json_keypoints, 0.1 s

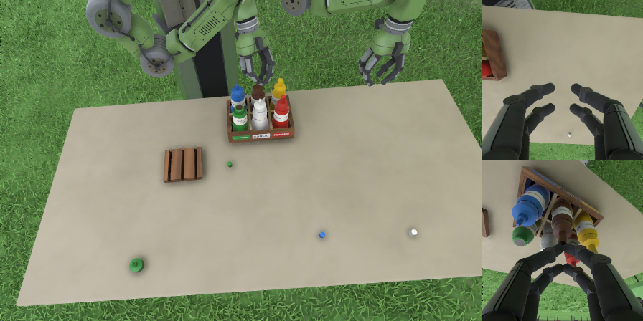R 280 20 965, 41 0 -91, 0 100 0, 0, tips 18 -6 147, 18 9 147, -18 7 148, -18 -6 148. L 491 293 979, 10 -6 -99, 47 88 0, 24, tips 19 20 146, 18 -20 147, -18 -20 146, -18 20 147. Base. Camera 789 -350 1595, -42 22 -88, 55 83 -5
{"right": {"points": [230.6, 20.2, 1074.7, 280.0, 10.1, 965.3, 280.1, 30.1, 965.3], "thumb": [17.9, -5.7, 147.0], "index": [18.4, 9.0, 147.5], "middle": [-18.4, 6.9, 147.6], "ring": [-18.4, -6.5, 147.7]}, "left": {"points": [478.4, 300.1, 1098.6, 501.1, 312.5, 979.3, 480.5, 273.7, 979.5], "thumb": [18.6, 20.1, 146.4], "index": [18.4, -19.9, 146.5], "middle": [-18.4, -20.0, 146.4], "ring": [-18.4, 19.9, 146.7]}, "base": [0.0, 0.0, 0.000]}

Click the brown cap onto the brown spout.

{"right": {"points": [230.0, 20.3, 1059.1, 279.0, 9.8, 949.6, 279.1, 30.2, 949.6], "thumb": [18.5, 1.4, 144.5], "index": [18.4, 0.5, 143.3], "middle": [-18.4, -3.6, 143.0], "ring": [-18.4, 4.0, 143.2]}, "left": {"points": [478.2, 299.9, 1098.8, 500.8, 312.3, 979.5, 480.2, 273.4, 979.7], "thumb": [18.6, 19.9, 146.3], "index": [18.4, -19.8, 146.6], "middle": [-18.4, -20.1, 146.3], "ring": [-18.4, 20.4, 146.6]}, "base": [0.0, 0.1, 0.000]}
